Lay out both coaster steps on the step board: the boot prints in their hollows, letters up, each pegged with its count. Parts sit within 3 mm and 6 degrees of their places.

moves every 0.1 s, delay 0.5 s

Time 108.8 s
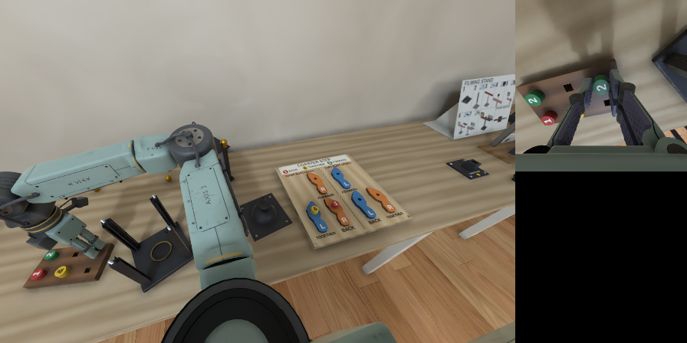C546 R378630303500600500599500486023e464566332

R529447537500512500500
R536451534500513499500
R544457529500513499500e540482499
R552461525500514499500e547484498
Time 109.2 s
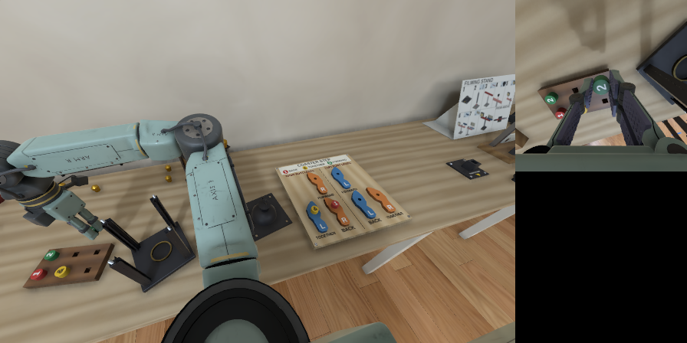C546 R382614315500600500598500480023e471558332

R560469518500515499500e555486495
R564477512500515499500e559488492
R568485508500516499500e564493489
R570491506500516499500e565497485
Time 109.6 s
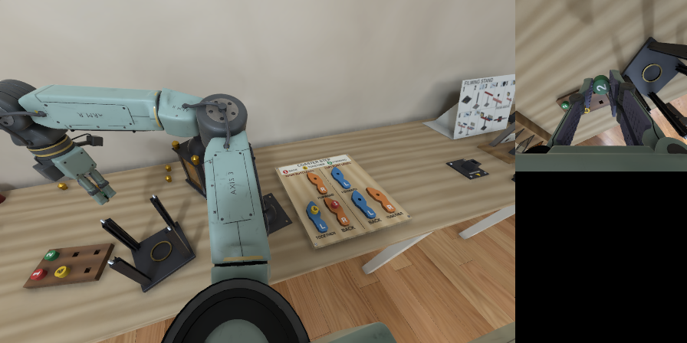C546 R397594329500600500593500463023e486549332

R570498505499516499500e564503481
R570503504499517499500e564506477
R571507505499517499500e563510473
R569510507499516499500e558512470
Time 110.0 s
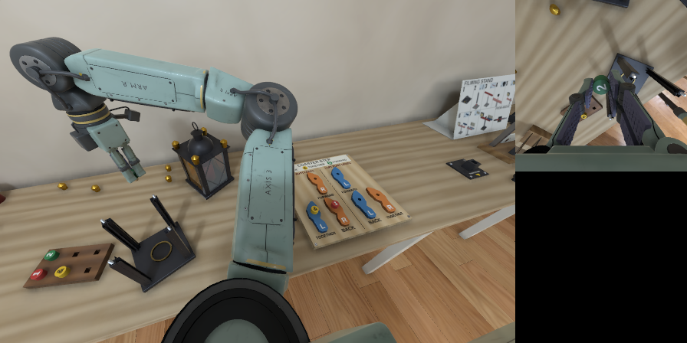C546 R423583335499600501583501444023e511544329

R569513509499517499500e555516467
R569516511500517499500
R566518513500516500500e544512461
R565520516500516500500e539503456
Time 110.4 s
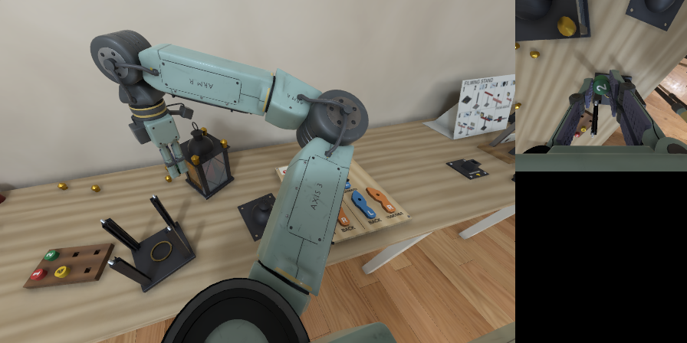C546 R452584337499600500567501426023e538546320

R565521519500516499500
R564522522500515499500
R562524523500514500500
R561525525500514499500
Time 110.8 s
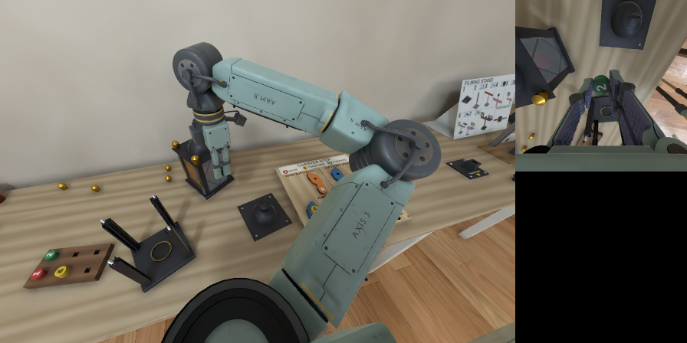C546 R480589342499600500548500412023e560552305

R560526526501514499500
R559526527501513499500
R557527528501511499500e507519494
R557528530501510499500
